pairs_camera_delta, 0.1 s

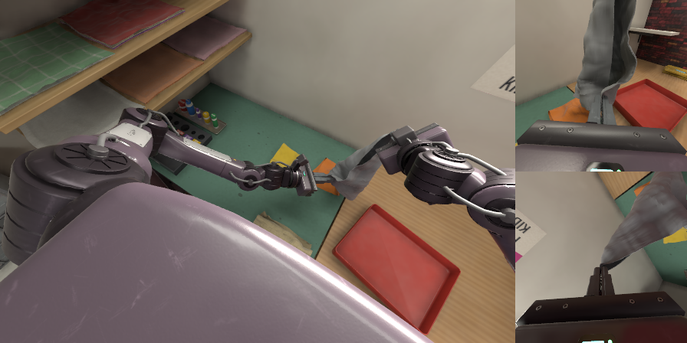R 333 -86 492, 29 -46 84, -76 43 49, 2. L 237 23 694, 94 4 33, 14 86 -50, 2. Base. Head 35 59. Camera 837, 0 -51 -86

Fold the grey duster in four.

R: position x=-1 y=+5 z=-3 rotation rx=+1.5 ry=-4.5 rz=+6.1 grip=-2 | L: position x=-15 y=-12 z=-5 rotation rx=-0.1 ry=-0.7 rz=+2.7 grip=-2 | base forward=+0 left=+0 turn_left=+0.0
